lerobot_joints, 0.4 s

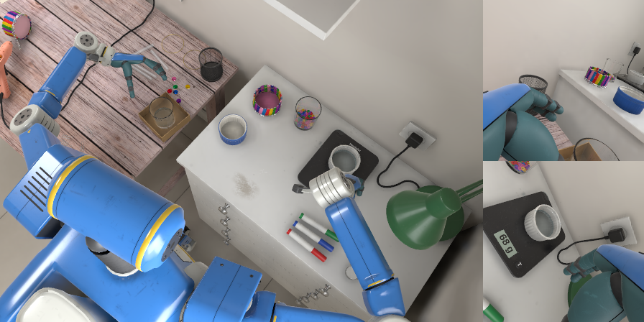R joints 59 83 -51 128 -114 93 -131, 479 -310 1039, -22 -37 -90, 97 -1 -23, 96, tips 15 -12 123, 21 106 124, 4 106 125. L joints 15 59 -9 61 127 -82 -26, 500 406 896, -29 -81 -51, -94 34 0, 96, tips 16 13 123, 21 -106 124, 4 -106 126. Torso joints 621. Camera 69 -249 2164, 29 19 -94, 58 -81 2
{"right_j1.pos": 59.4, "right_j2.pos": 83.3, "right_j3.pos": -50.7, "right_j4.pos": 128.2, "right_j5.pos": -114.4, "right_j6.pos": 93.5, "right_j7.pos": -131.1, "right_grip.pos": 100, "right_thumb_x.pos": 15.0, "right_thumb_y.pos": -12.0, "right_thumb_z.pos": 123.1, "right_index_x.pos": 21.1, "right_index_y.pos": 106.0, "right_index_z.pos": 124.1, "right_middle_x.pos": 4.0, "right_middle_y.pos": 106.3, "right_middle_z.pos": 125.3, "left_j1.pos": 14.6, "left_j2.pos": 58.6, "left_j3.pos": -8.8, "left_j4.pos": 60.5, "left_j5.pos": 127.3, "left_j6.pos": -82.3, "left_j7.pos": -25.6, "left_grip.pos": 100, "left_thumb_x.pos": 15.8, "left_thumb_y.pos": 12.6, "left_thumb_z.pos": 122.9, "left_index_x.pos": 21.3, "left_index_y.pos": -105.8, "left_index_z.pos": 124.0, "left_middle_x.pos": 3.9, "left_middle_y.pos": -106.3, "left_middle_z.pos": 125.5, "t1.pos": 620.5}

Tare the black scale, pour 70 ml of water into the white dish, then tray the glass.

{"right_j1.pos": 59.5, "right_j2.pos": 83.3, "right_j3.pos": -50.7, "right_j4.pos": 128.2, "right_j5.pos": -114.4, "right_j6.pos": 93.5, "right_j7.pos": -131.2, "right_grip.pos": 100, "right_thumb_x.pos": 15.0, "right_thumb_y.pos": -12.0, "right_thumb_z.pos": 123.1, "right_index_x.pos": 21.2, "right_index_y.pos": 105.6, "right_index_z.pos": 124.3, "right_middle_x.pos": 4.0, "right_middle_y.pos": 106.3, "right_middle_z.pos": 125.3, "left_j1.pos": 16.0, "left_j2.pos": 60.0, "left_j3.pos": -8.1, "left_j4.pos": 59.6, "left_j5.pos": 127.7, "left_j6.pos": -84.1, "left_j7.pos": -24.4, "left_grip.pos": 100, "left_thumb_x.pos": 14.8, "left_thumb_y.pos": 12.6, "left_thumb_z.pos": 122.9, "left_index_x.pos": 21.7, "left_index_y.pos": -105.5, "left_index_z.pos": 123.5, "left_middle_x.pos": 3.8, "left_middle_y.pos": -106.5, "left_middle_z.pos": 125.5, "t1.pos": 620.5}
